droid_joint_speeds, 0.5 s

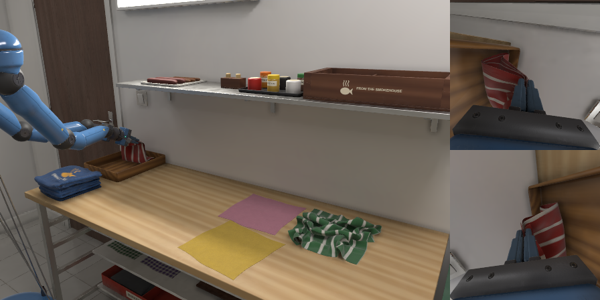R joints -17 34 55 -31 -32 -53, 800 -56 158, 88 -1 -47, -47 3 -88, 6. L joints -12 32 58 -15 -30 -72, 805 87 161, 88 -6 -47, 48 0 88, 7. Torso joints 747. Base. Camera -595 -1553 724, 80 52 -30, 54 -84 -2

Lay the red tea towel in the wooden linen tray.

[-0.05, -0.22, 0.21, 0.10, -0.16, -0.07, 0.95, -0.02, -0.23, 0.21, 0.05, -0.16, -0.03, 0.94, 0.000, 0.000, 0.000, 0.000]
